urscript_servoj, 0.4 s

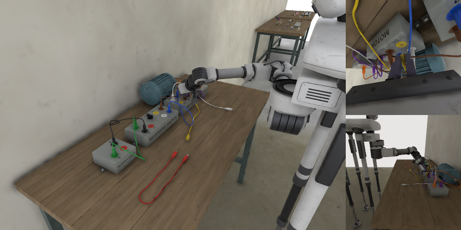R joints 82 94 -90 121 -128 74 -104, 759 -227 101, 59 -34 -73, 50 86 0, 12. Torso joints 593. Base. Camera 229 742 646, 44 -73 -52, -85 -52 0
servoj([1.4269, 1.6333, -1.5732, 2.1085, -2.2357, 1.3000, -1.8196])
rq_move(227)
set_torso([0.593])
set_base([0.000, 0.000, 0.0000])

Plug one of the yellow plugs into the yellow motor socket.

servoj([1.4762, 1.5853, -1.6555, 2.2368, -2.5786, 1.2876, -1.6587])
rq_move(255)
set_base([0.000, 0.000, 0.0001])
